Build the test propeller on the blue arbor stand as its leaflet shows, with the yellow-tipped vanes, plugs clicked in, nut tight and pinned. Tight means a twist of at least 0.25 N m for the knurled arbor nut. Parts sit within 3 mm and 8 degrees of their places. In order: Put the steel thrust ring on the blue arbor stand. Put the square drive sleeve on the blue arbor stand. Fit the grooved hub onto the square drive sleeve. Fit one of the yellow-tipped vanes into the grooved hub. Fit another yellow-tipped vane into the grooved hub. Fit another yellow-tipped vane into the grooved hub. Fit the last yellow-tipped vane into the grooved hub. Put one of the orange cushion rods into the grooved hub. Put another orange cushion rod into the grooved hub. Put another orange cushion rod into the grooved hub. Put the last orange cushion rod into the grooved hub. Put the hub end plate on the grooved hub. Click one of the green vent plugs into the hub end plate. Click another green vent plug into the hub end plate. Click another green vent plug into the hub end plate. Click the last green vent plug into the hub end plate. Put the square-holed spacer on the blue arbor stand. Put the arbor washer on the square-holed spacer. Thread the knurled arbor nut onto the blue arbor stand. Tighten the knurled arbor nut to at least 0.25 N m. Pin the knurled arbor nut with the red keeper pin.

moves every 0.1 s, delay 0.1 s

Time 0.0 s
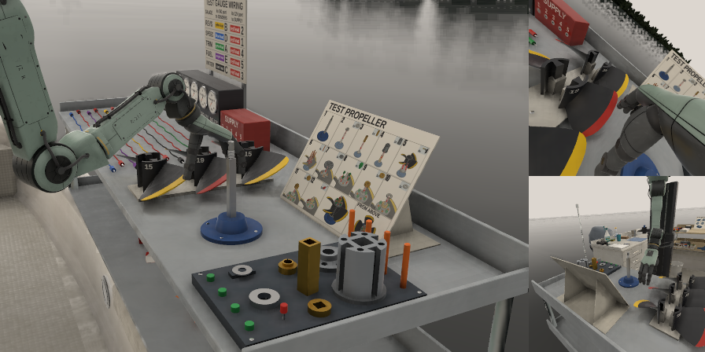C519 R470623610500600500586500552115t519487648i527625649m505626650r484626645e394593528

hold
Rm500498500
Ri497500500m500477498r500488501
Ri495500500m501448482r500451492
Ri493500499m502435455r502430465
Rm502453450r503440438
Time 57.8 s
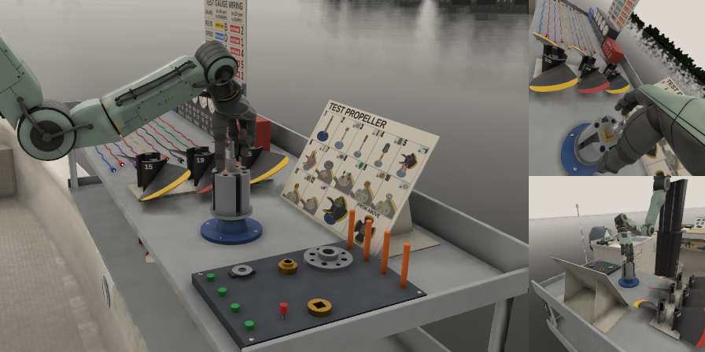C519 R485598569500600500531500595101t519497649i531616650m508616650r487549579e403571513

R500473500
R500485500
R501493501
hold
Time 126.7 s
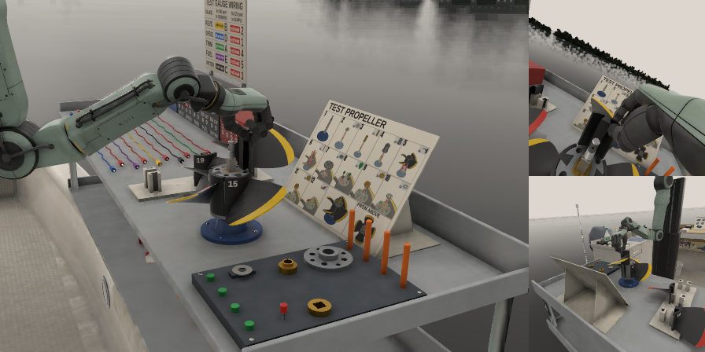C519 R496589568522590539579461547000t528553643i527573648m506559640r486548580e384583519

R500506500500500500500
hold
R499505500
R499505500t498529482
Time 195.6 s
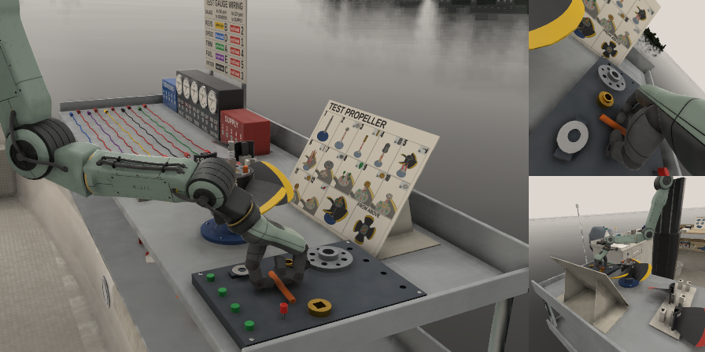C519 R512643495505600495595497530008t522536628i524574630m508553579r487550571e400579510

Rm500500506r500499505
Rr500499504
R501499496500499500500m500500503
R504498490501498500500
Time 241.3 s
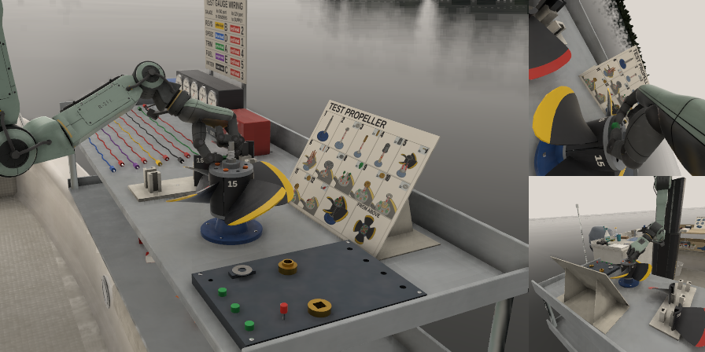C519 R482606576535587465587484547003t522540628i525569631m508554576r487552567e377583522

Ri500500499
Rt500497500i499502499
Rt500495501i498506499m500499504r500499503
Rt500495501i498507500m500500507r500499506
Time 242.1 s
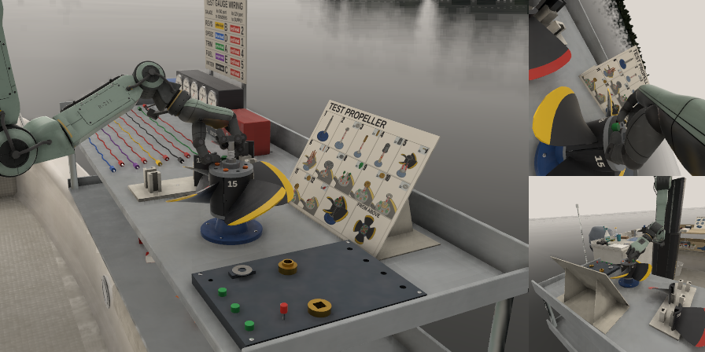C519 R482606576535587465587484547013t522534628i523577630m508553585r487550576e377583522

R499493500t501498502
R498489500t501499501m500500502
R499490500t500502500
R500495500t500504499
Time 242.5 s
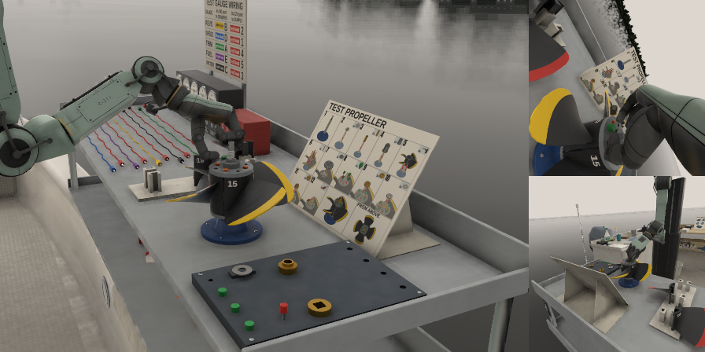C519 R482603576535587465587484547014t523532630i524577631m508553589r487548579e377583523

hold
hold
R500500500
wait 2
Rt499502500i500496500
Rt499503500i500495500
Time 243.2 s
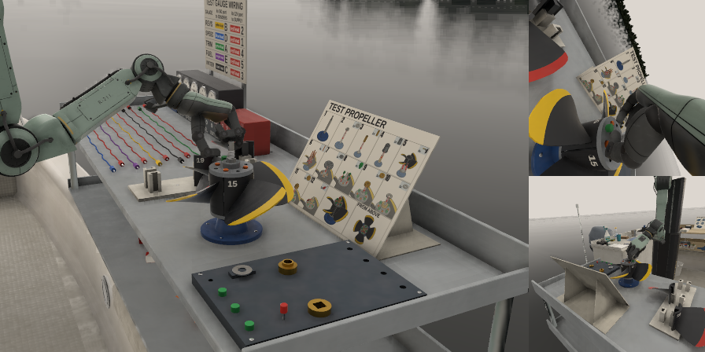C519 R482602576535587465587484547010t523536629i524577631m508553590r487548579e378583523

Rt500503500i501495500
Rt500503500i501495500
hold
Rt500502500
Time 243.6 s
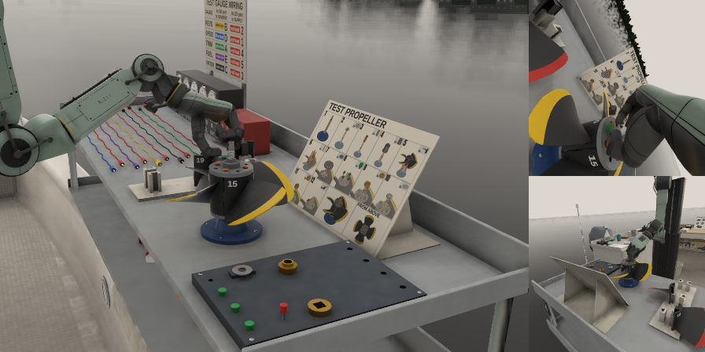C519 R482602576535587465587484547004t522539629i524571631m508553590r487548579e377583523

Rt500503500i500499500
Rt500504500
Rt500500499i500499500
Rt500502498i500496498m500500499r500500499
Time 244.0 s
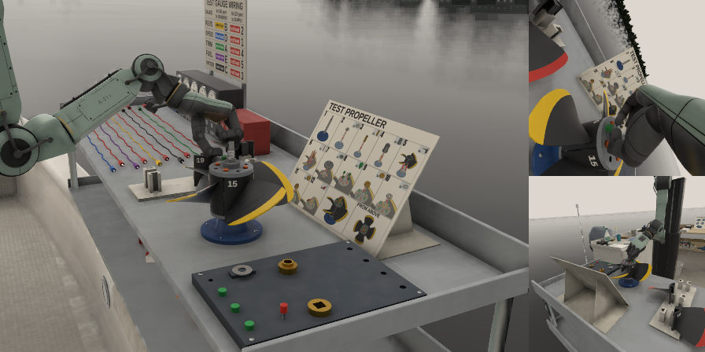C519 R482602576535587465587484547000t522542629i525569631m508553590r487548579e377583523

R500501500t500501500i499500500m499500500r500500501
R500503500t500502500i500499499
R500505499t501504499i501497499m500500498r500500498
R501506499t500501500i500501500m501500500r499500500
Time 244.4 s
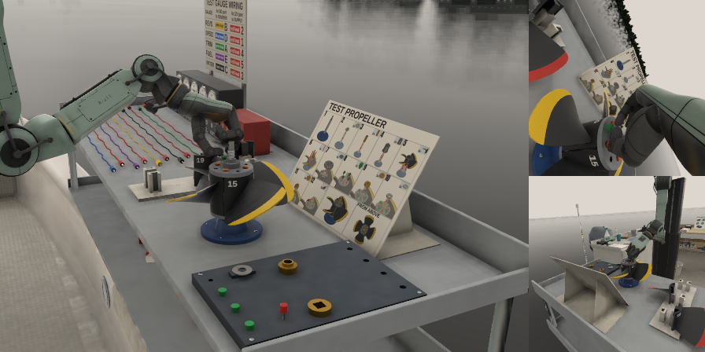C519 R482603576535587465587484547000t522543628i525567630m508553589r487548580e377583523

R501507499t500500501m500500501r500500501
R500509499t500499502i499503502
R501509499i499503502
R501507499t500497503
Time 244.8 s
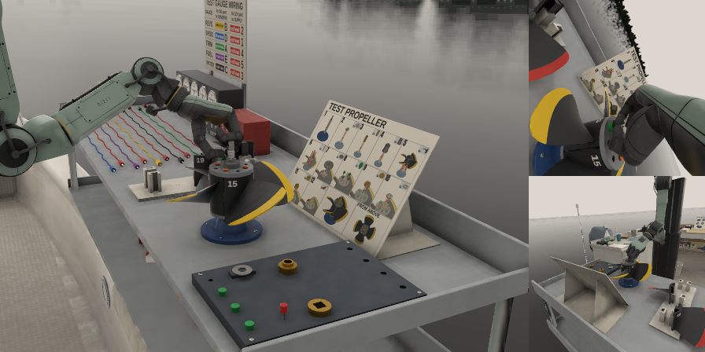C519 R482604576536587465587483547000t522546627i525567629m508553590r487548580e377583523

Ri499503503
Rt501496504i499503503r500500499
Ri499504503
R501505499t501491504i498508503
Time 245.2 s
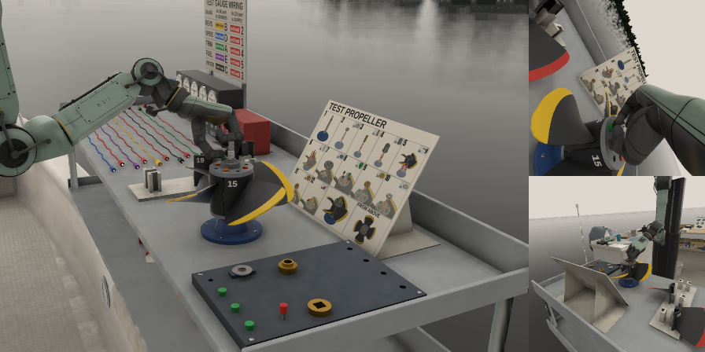C519 R482604576536587465587483547000t522547627i525567629m508553590r487548580e377583522

R501502500t501485504i497513503
R500500500500500500500t502481505i498514501
R499499500t502482504i500505499
R499498499t501490501i500499498
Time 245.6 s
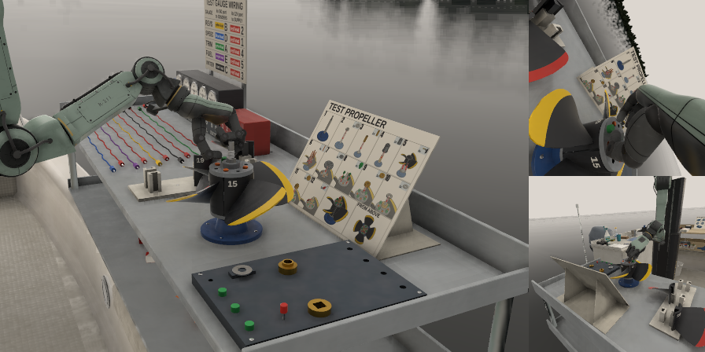C519 R482604576535587465587483547015t523533631i523580632m508553590r487548579e377583523

R499492500t499503498
R500486500t499507497
R501478500t499507498i500499500
R501472500
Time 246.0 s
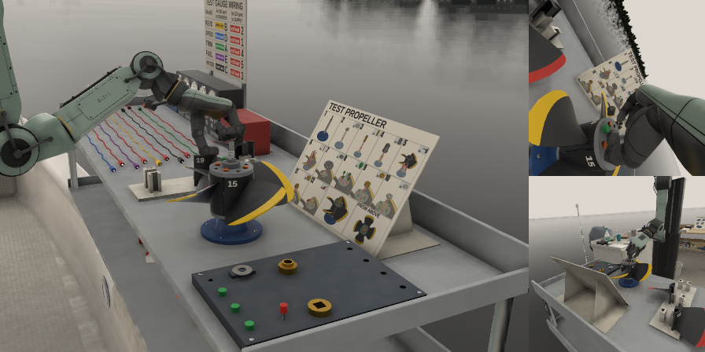C519 R482599576536587465587483547014t523532629i523578631m508553590r487548579e378583523

R500470500
R499475500
R500483500
R501491500
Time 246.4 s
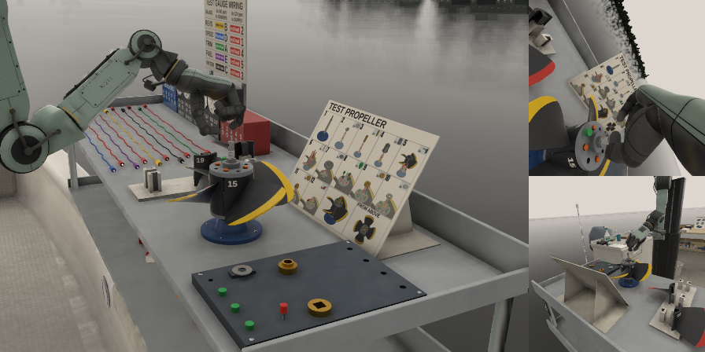C519 R482588576536587465587483547012t522535629i523578631m508553590r487548579e381583527

R500497500
R500499500
hold
hold
B496500500
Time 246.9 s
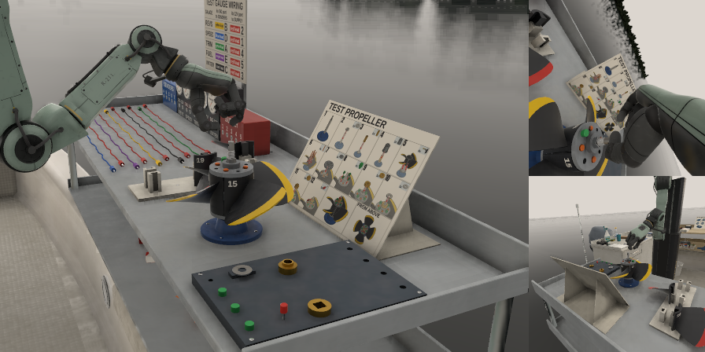C519 R482586576536587465587483547012t522535629i523578631m508553590r487548579e382583528

B485500500
B472500500
B461500500
B457500500
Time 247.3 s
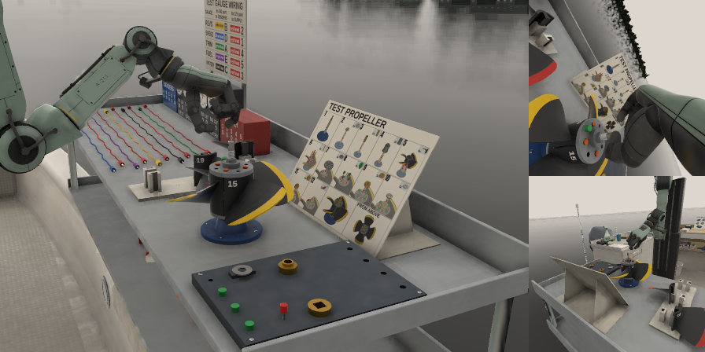C519 R478587574535587465587484547012t522535629i523578631m508553590r487548579e377583525

B459500500
B468500500
B481500500
hold
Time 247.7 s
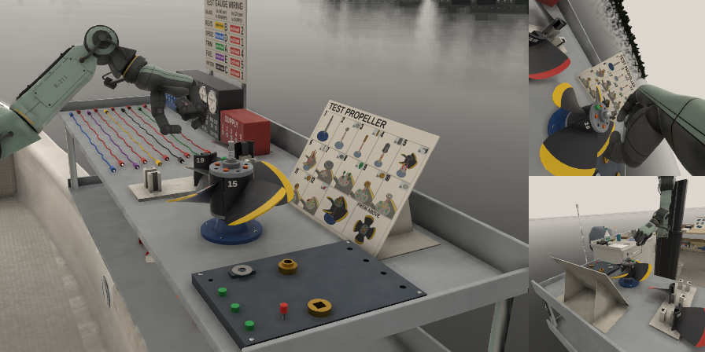C519 R460585565536587465587483547012t522535629i523578631m508553590r487548579e361583517

hold
hold
hold
hold
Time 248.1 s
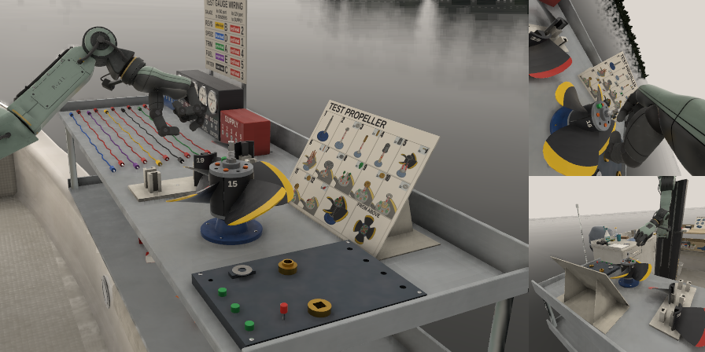C519 R460586565536587465587483547012t522535629i523578631m508553590r487548579e360583516

hold
hold
hold
R502503495501499501500t500499499i500498499m500500499
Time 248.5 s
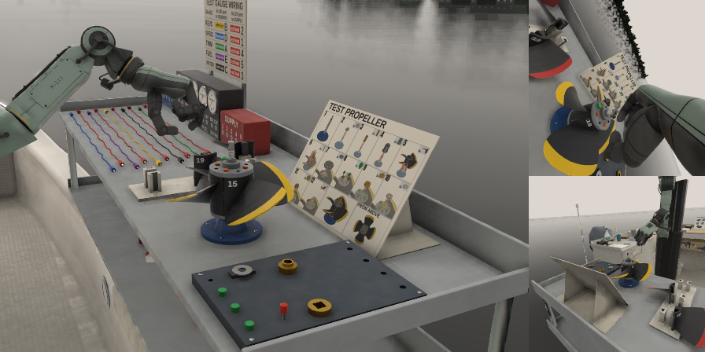C519 R460586565536587465587483547012t522535629i523578631m508553590r487548579e360583516

R503506488502498502500t500498500i500501500m501500500
R507512477503496503500t500498500i500499500
R511517467504494504500t500500501i500501500
R513519463504493504500t500501500m499500500
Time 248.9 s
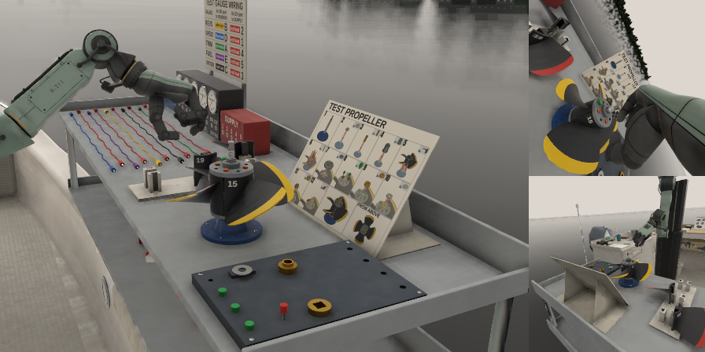C519 R461589560534588468586484549013t522533629i523578631m508552590r487548579e358583513

R513520462505492505500m499500500
R512520462505493505500
R512520462504493505500
R513520463504493505500
